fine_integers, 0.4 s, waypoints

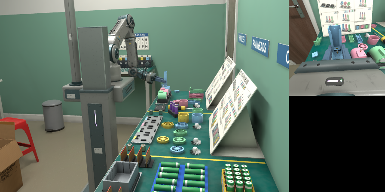R 337 -301 914, -1 -96 -26, -100 1 0, 30. Base. Camera -1531 -552 1285, 95 20 -24, 20 -98 -4
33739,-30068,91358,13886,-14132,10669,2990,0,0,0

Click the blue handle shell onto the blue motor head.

33741,-29962,91123,14022,-14201,10683,0,-2,-3,6
